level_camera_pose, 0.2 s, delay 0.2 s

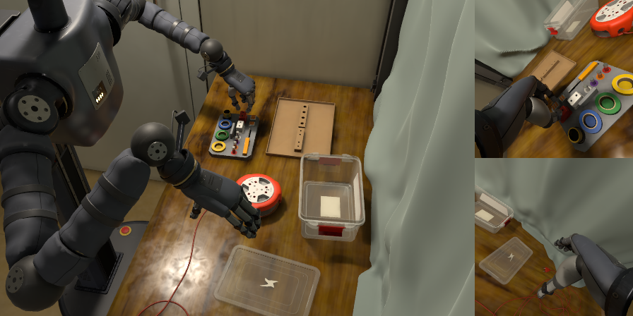R -52 740 561, 0 100 0, 98 0 -19, 96, tips 15 -12 123, 21 106 124, 4 106 125, -13 107 122, -28 104 102. L -19 1048 1252, 4 100 -1, -89 4 45, 9, tips 15 -29 123, 15 -64 125, 7 -43 73, -10 -40 65, -21 -39 59. Base. Camera 1123, -3 72 70, 100 4 0
R487685390500600500598500481096t500500500i500500500m500500500r500500500l500500500 L495762563504600499411504545009t500500500i500500500m500500500r500500500l500500500 B500500500

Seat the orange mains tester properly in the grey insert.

L496762560503600497428504569014t499504501i499497501m500500501r500500501l500500501
